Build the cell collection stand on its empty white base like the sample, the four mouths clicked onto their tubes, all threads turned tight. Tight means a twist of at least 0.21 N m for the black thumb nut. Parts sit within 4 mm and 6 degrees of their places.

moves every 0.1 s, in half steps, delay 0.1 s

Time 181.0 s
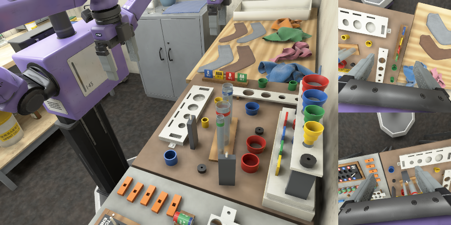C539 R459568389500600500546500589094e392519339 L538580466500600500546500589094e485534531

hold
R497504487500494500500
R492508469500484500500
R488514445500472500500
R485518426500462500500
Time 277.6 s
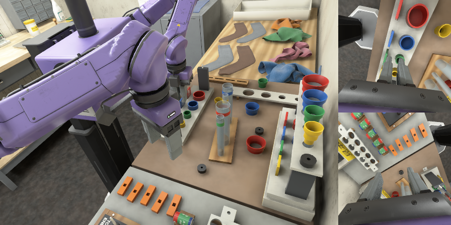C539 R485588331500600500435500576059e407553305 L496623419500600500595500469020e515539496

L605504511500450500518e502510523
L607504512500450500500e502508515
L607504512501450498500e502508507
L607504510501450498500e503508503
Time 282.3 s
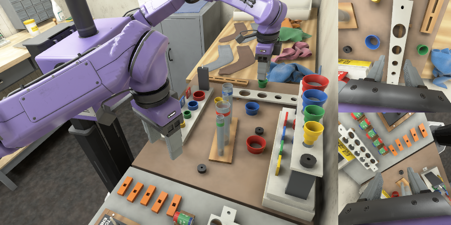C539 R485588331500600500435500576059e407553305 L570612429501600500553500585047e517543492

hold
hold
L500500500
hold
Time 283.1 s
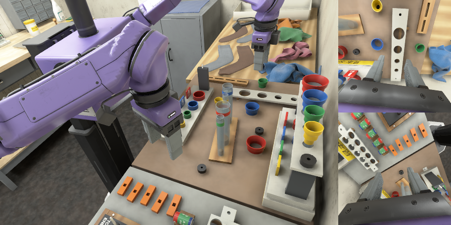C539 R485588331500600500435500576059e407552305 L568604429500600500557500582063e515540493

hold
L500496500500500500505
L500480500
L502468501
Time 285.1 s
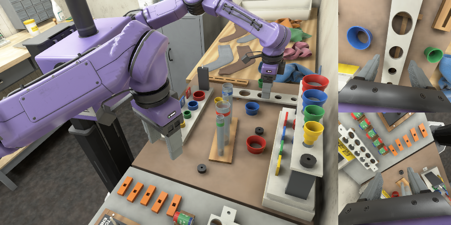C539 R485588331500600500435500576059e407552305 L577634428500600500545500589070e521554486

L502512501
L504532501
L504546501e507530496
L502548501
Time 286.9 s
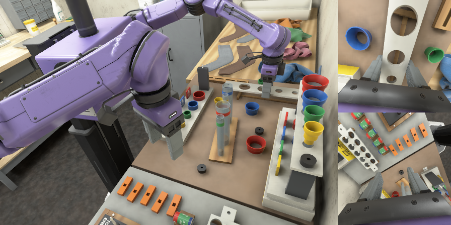C539 R485588331500600500435500576059e407552305 L576632428500600500547500588056e521555486

L457358497500524500500e475432531
L457358497499526502500e472434526
L455362496499526502500e474440520
L455376496501528502500
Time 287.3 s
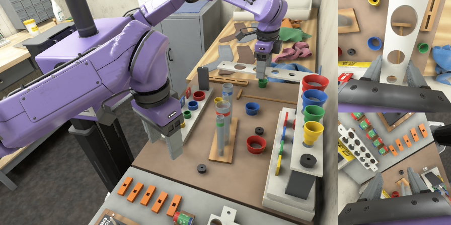C539 R485588331500600500435500576059e407552305 L569609428500600500559500581056e517543492

L452398495502528501500
L443432495500534500500
L431464494500540500500
L422490496500546500500e490490537
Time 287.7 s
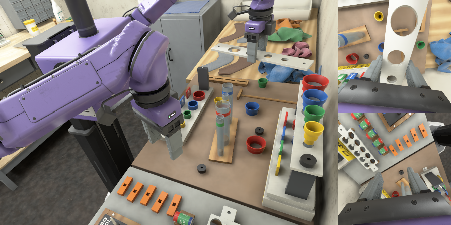C539 R485588331500600500435500576059e407552305 L561594427500600500572500570056e513536494

L419502495500548500500
L417508494499550502500
L417508494499550502500
L417508494499550502500
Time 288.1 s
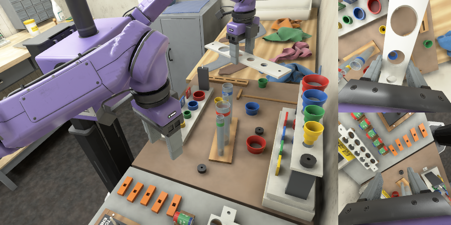C539 R485588331500600500435500576059e407553305 L548594426500600500588500548056e511534501

L415508494500550500500e498502524
L415508494500550500500e499504520
L415508494500550500500e500506516
L417508494501550502500e501504513
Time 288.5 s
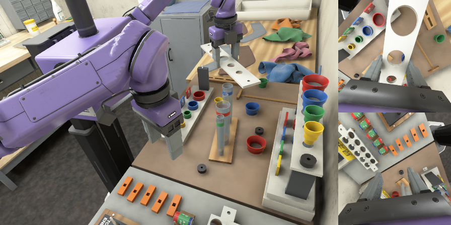C539 R485588331500600500435500576059e407552305 L534595425500600500598500521056e510534505

L417508494502550501500
L415508494500550500500
L415510494500550500500
L415508494499550502500
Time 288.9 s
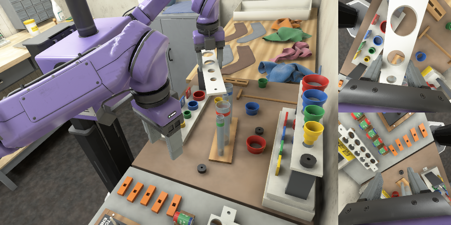C539 R485588331500600500435500576059e407552305 L521597424501600500600499493056e510534507

L417510494499550502500e505508497
L423514494499548502500e508510494
L429520493500542500500e508512492
L447530496500530500500
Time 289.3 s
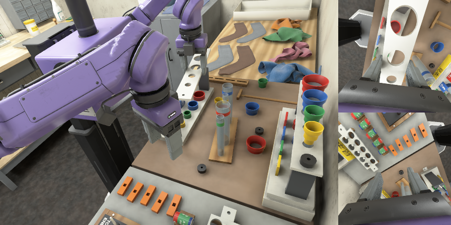C539 R485588331500600500435500576059e407552305 L507599423500600500594500465056e511535506

L466540497500520500500
L484542500
L494540500
L498526501
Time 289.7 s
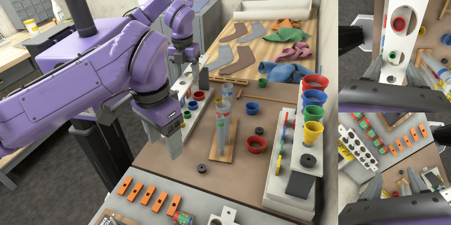C539 R485588331500600500435500576059e407553305 L502605422500600500589500455056e512537505

hold
hold
hold
hold
hold
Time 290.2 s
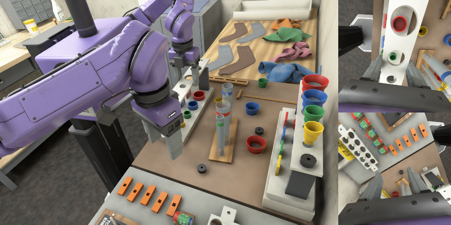C539 R485588331500600500435500576059e407553305 L502608422500600500589500455056e513538504

L502502499499500502500
L502506499
L502510499
L500512500
L500512500
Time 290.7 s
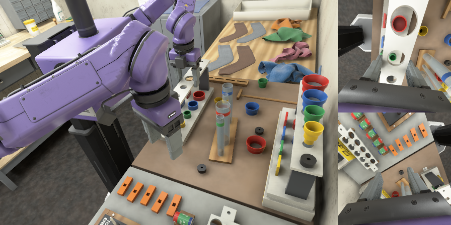C539 R485588331500600500435500576059e407553305 L502609422499600500589500455056e513539504

L498512499
L500512500
L500514500
L499514502
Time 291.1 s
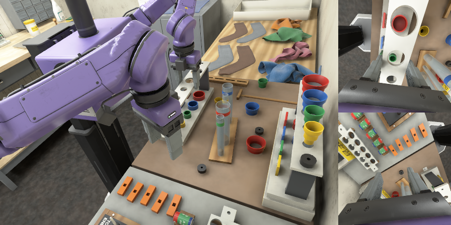C539 R485588331500600500435500576059e407553305 L502611422499600500589500455056e514540504

L499514502
L499514502e507512498
L500512500
L500508500
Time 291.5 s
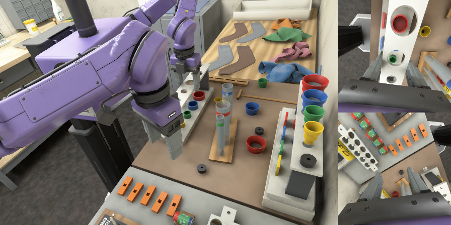C539 R485588331500600500435500576059e407553305 L502614422499600500589500455056e514541504

L500504500
hold
hold
L500502500500500500510
hold
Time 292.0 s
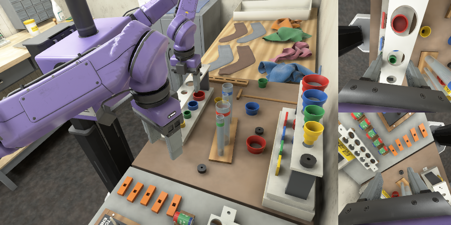C539 R485588331500600500435500576059e407552305 L502614422500600500589500455056e515542503

hold
hold
L500482500
L500452500
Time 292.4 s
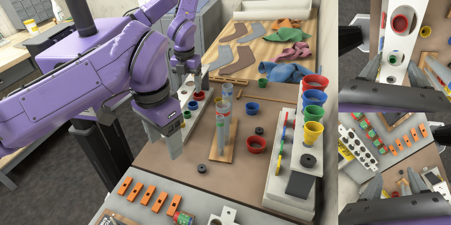C539 R485588331500600500435500576059e407552305 L502615422500600500589500454066e515542503

L513428491
L533422478e488476491
L561434458e498488470
L589450439e508500448
